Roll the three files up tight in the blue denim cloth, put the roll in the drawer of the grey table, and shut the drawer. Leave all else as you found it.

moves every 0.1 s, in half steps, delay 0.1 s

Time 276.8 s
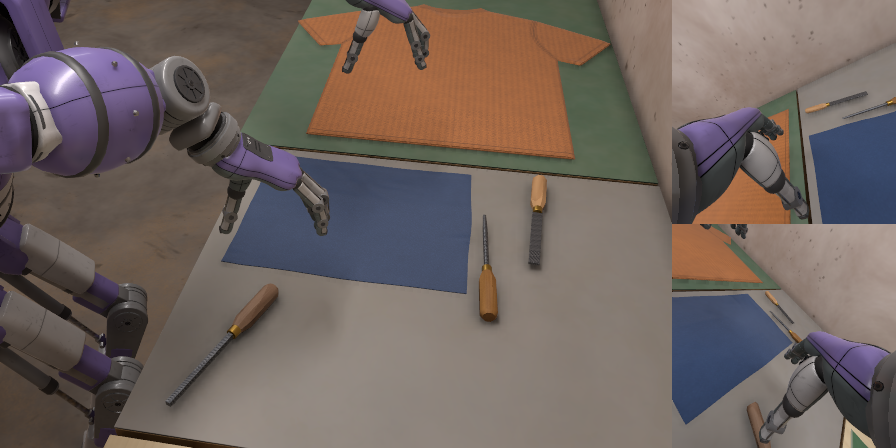C538 R479635422500600500599500517096t515488623i521606624m504606625r487607622e413565358 L518616499500600500401500483096t515512623i521394624m504394625r487393622e453593553

hold
R502500499
R506500495502502499500e497508497
R514498492501506497500e500522496
R522498486503508497500e499538494
R532500483505510496500e500550491
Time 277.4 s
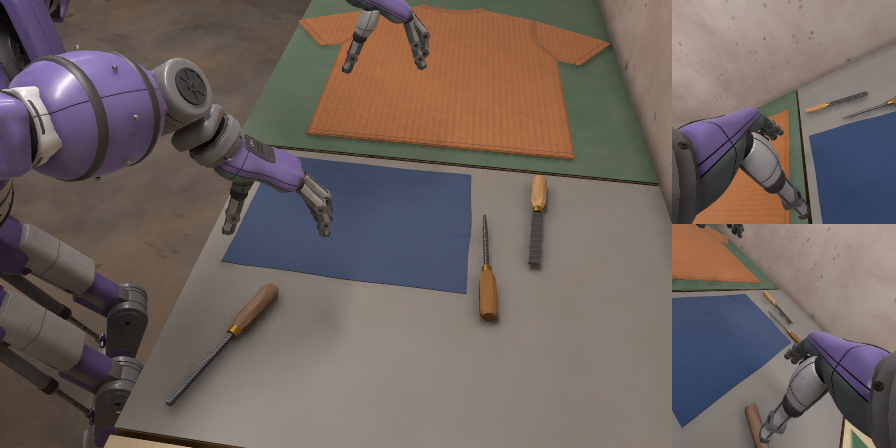C538 R481634421501600501599499515096t515488623i521606624m504606625r487607622e413569357 L518616499500600500401500483096t515512623i521394624m504394625r487393622e453593553

R539502485507512497500e505562491
R543504489507512497500e516574497
R548506498506510499500
R550506508504506500500e540576511
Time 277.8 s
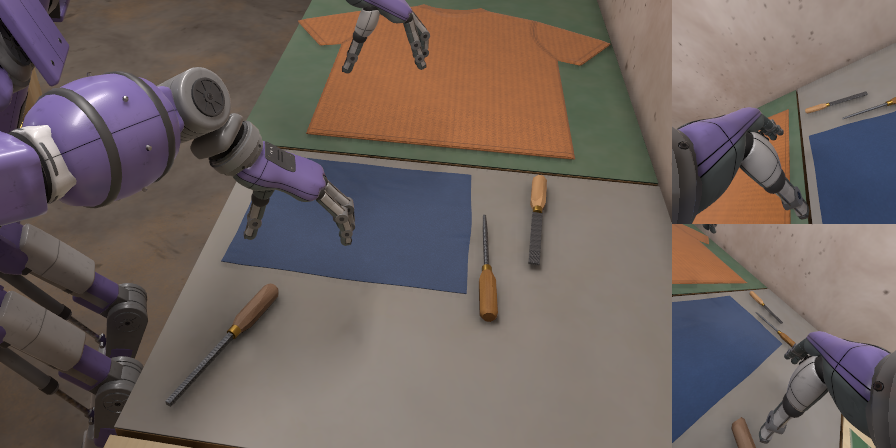C538 R489635418503600506600496506096t515488623i521606624m504606625r487607622e416584356 L518616499500600500401500483096t515512623i521394624m504394625r487393622e453593553

R551506521503502501500e549568517
R551502536503498501500e561564528
R550498548499494503500e571552536
R545492552496492502500e570536539
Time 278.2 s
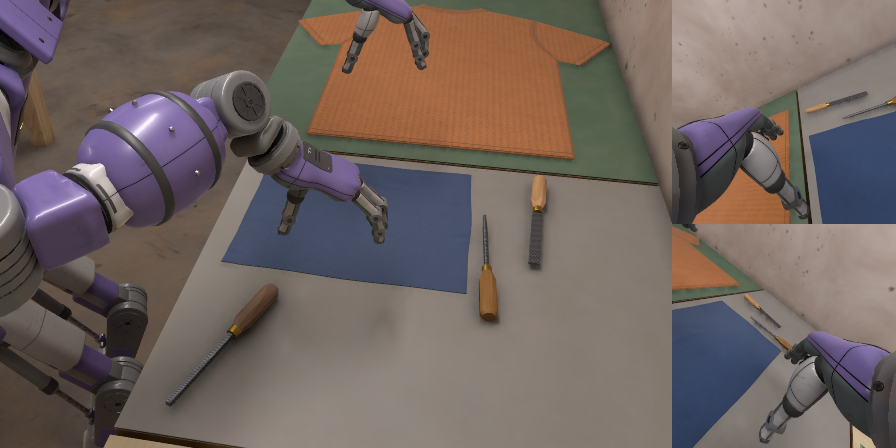C538 R500636424502600508600498506096t515488623i521606624m504606625r487607622e428597361 L518616499500600500401500483096t515512623i521394624m504394625r487393622e453593553

R542486556494490501500e572522544
R535484550492490501500e565510543
R529484544492490501500e554502537
R520486535493490499500e539498529
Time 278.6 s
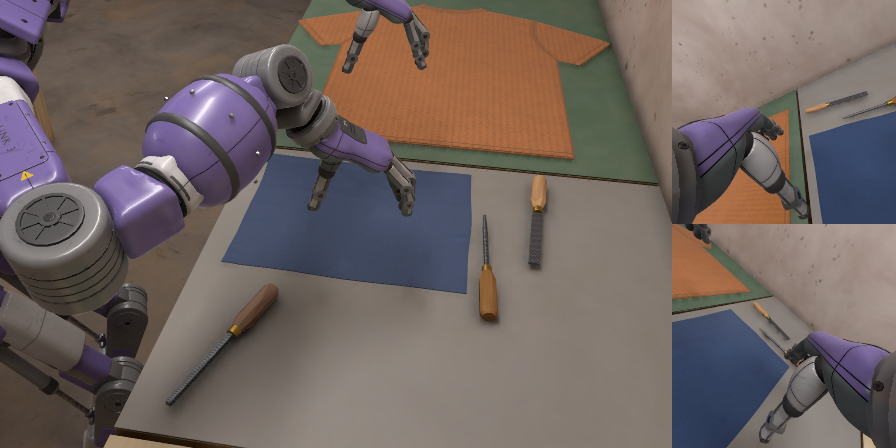C538 R508633435500600503599500513096t515488623i521606624m504606625r487607622e442600370 L518616499500600500401500483096t515512623i521394624m504394625r487393622e453593553

R514488527495494498500e530494524
R507492515497496499500
hold
R500502500500500500500
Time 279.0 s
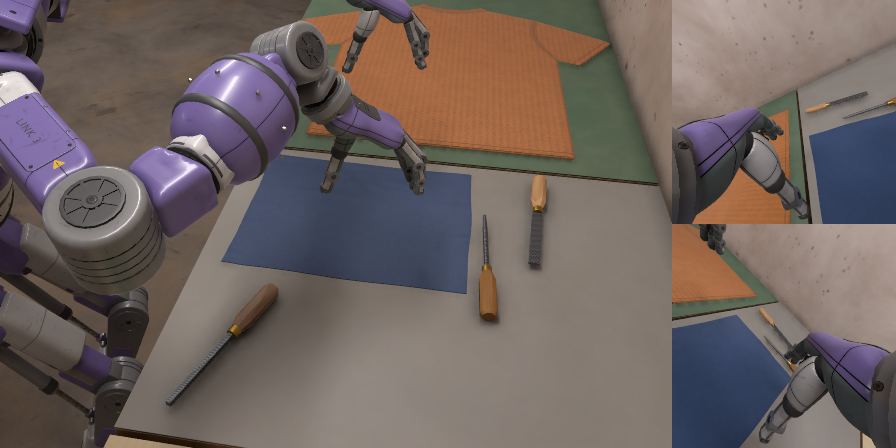C538 R511631439500600500598500518096t515488623i521606624m504606625r487607622e446599373 L518616499500600500401500483096t515512623i521394624m504394625r487393622e453593553

hold
hold
B501500498
B506500488
B514501472
